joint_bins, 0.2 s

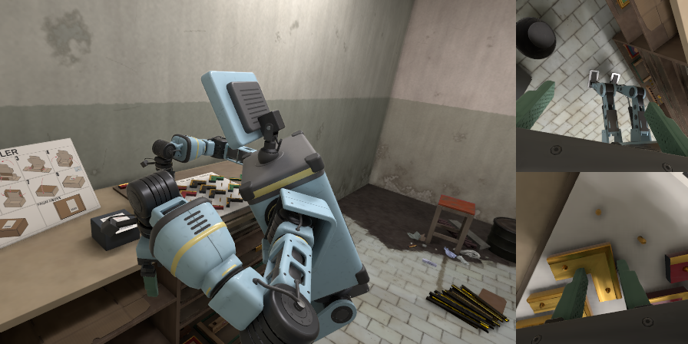R joints 119 46 -82 99 -91 97 51, 533 -243 912, 1 -1 -100, 5 -100 1, 37. L joints 132 84 -72 118 -62 105 -138, 369 382 1044, 1 -26 -97, 0 -97 26, 110. Torso joints 355. Base. Camera 212 941 1486, -5 -94 -34, -99 2 11

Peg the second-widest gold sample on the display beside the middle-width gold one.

128 128 128 128 128 129 129 87 128 128 128 128 128 128 128 255 128 128 128 128
